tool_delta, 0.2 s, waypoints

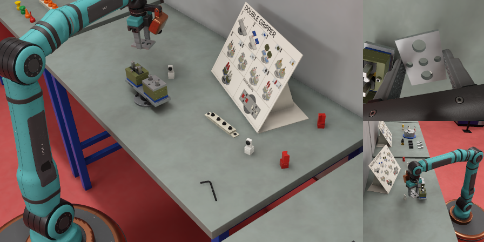R -226 972 1747, 1 100 1, 43 -1 90, 56. Base. Camera 1119, -5 62 79, 100 8 0

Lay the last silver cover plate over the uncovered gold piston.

R479418492501499546490 B500500500
